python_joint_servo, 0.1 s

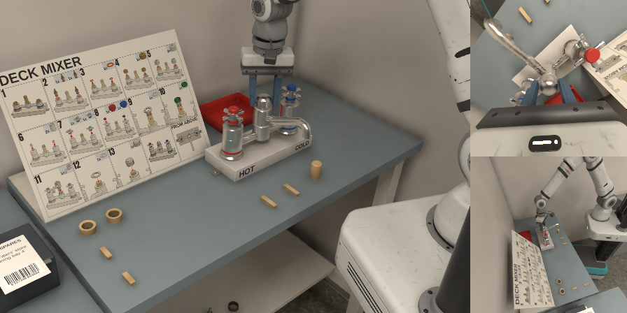R joints -23 33 103 0 44 -145, 550 206 145, 0 0 -100, 22 98 0, 41. Torso joints 521. Camera -453 610 725, 78 -27 -57, -29 -95 4
arm.servo_j([-0.399, 0.571, 1.801, -0.001, 0.776, -2.525])
arm.gripper.move(0.041)
torso.move(0.521)

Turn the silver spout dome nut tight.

arm.servo_j([-0.399, 0.569, 1.800, -0.001, 0.778, -2.525])
arm.gripper.move(0.029)
